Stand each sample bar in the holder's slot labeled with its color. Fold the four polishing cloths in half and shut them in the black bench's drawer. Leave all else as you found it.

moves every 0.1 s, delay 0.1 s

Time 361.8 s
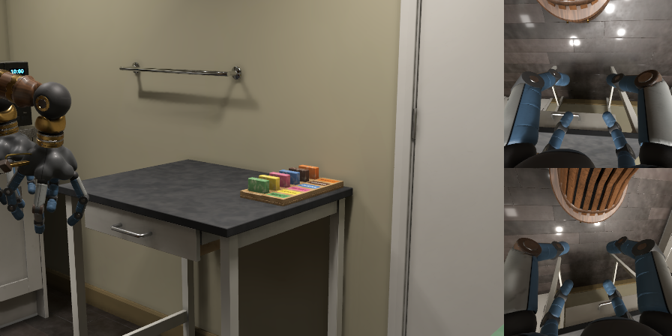C512 R377608634484598513494486599100t500440678i560500679m500560679r440500679e293503646 L341613707517598508402517495099t500560678i559500679m500441679r441500679e236513735

hold
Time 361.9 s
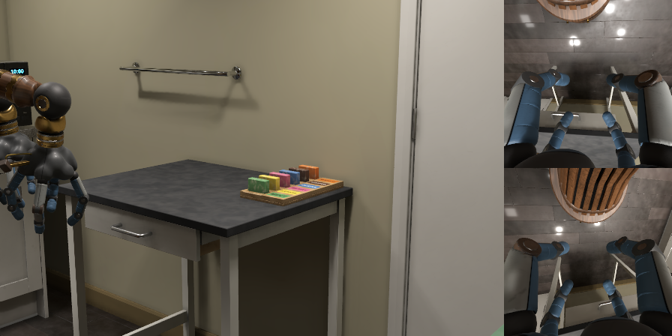C512 R377608634484598513494486599100t500440678i560500679m500560679r440500679e293503646 L341613707517598508402517495099t500560678i559500679m500441679r441500679e236513735

done
